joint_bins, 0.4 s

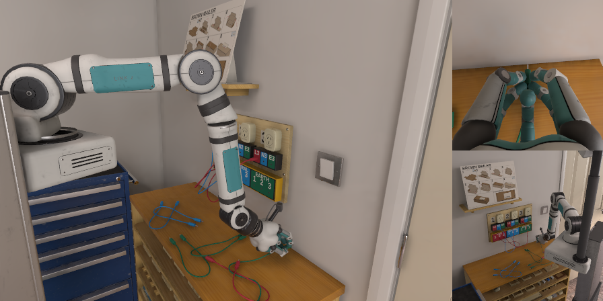R joints 44 76 95 162 42 -32, 554 -408 41, 67 -36 -64, -74 -27 -62, 16, tips 0 -18 147, 18 -6 147, 5 8 144, 12 -17 93, -9 -2 144. Torso joints 942. Camera -250 -697 593, 81 53 -26, 55 -84 2

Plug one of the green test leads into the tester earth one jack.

128 127 128 128 128 128 1 128 128 128 128 128 128 128 128 128 128 128 128 128 128 128 128
